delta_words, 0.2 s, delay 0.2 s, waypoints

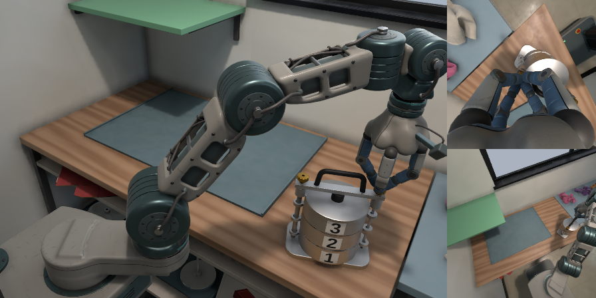R 326 462 597, 0 100 0, -88 0 48, 0, tips 0 -9 156, 13 0 158, 0 9 156, -13 0 158. Base. Camera 667, 1 55 84, 100 -2 0

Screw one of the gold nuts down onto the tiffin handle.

R down 5 cw 51t500527481i458500465m500462468r543500465 B500500500
